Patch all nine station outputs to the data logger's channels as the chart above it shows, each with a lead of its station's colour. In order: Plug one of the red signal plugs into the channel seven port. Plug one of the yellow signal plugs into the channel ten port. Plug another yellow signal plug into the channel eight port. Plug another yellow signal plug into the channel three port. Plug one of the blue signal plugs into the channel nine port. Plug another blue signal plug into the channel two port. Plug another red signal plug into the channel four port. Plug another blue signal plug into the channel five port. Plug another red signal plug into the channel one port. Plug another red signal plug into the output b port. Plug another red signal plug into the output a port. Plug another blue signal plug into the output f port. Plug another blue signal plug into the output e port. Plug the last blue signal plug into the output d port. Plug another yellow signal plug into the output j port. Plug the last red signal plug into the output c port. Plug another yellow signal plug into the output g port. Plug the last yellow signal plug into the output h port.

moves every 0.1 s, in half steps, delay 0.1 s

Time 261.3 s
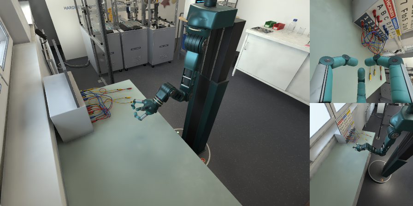C540 R471665431416550522497457590020t500482636i516509636m484509637e554666476

B500500526
R501500498 B500500532
B500500538
B500500544
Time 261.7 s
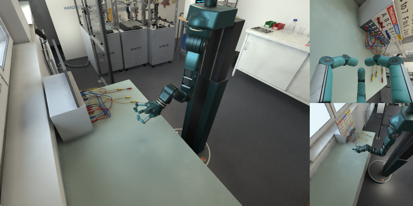C540 R476665424415550516491457590020t500482636i516509636m484509637e555666475

B500500550
R501500498 B500500556
B500500560
B500500564
